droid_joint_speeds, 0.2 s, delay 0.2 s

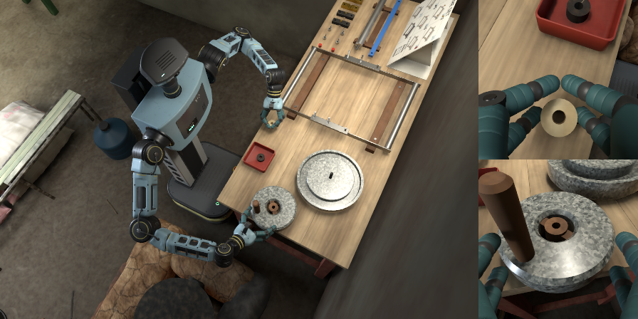R joints 35 62 -39 87 -55 66 -167, 514 -232 889, 19 85 -50, 98 -21 0, 104, tips 19 -60 131, 19 60 131, -19 60 131, -19 -59 131. L joints -18 60 7 135 -96 70 -128, 359 188 860, 19 -60 -78, -95 -31 0, 0, tips 19 10 128, 19 -6 126, -19 -22 131, -19 24 131. Torso joints 633. Base. Camera 741 -517 2278, -28 32 -91, 88 47 -11

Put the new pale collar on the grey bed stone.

[0.00, 0.00, 0.00, 0.00, 0.00, 0.00, 0.00, 0.07, 0.000, 0.000, 0.000, 0.000, 0.000, 0.000, 0.000, 0.000, 0.000, 0.000, 0.000, 0.000, 1.16, -0.20, -0.84, -0.35, -0.15, 0.18, 0.36, 1.00, 0.000, 0.000, 0.000, 0.000, 0.000, 0.000, 0.000, 0.000, 0.000, 0.000, 0.000, 0.000, -0.002, 0.000, 0.000, 0.00]
